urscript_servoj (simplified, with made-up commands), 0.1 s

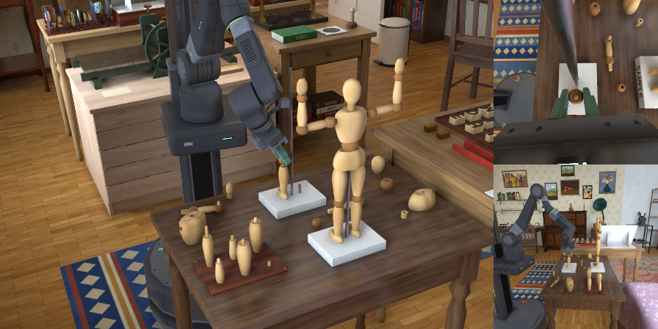R joints -12 43 89 37 55 -117, 495 154 893, -13 48 -87, 96 26 0, 25. Torso joints 466. Base. Camera 1894 -256 1638, -87 19 -46, 24 97 -5
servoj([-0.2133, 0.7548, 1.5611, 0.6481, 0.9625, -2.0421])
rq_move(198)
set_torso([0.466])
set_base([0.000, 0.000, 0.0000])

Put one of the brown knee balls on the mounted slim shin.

servoj([-0.2123, 0.7656, 1.5625, 0.6529, 0.9528, -2.0521])
rq_move(220)
set_base([0.000, 0.000, -0.0001])
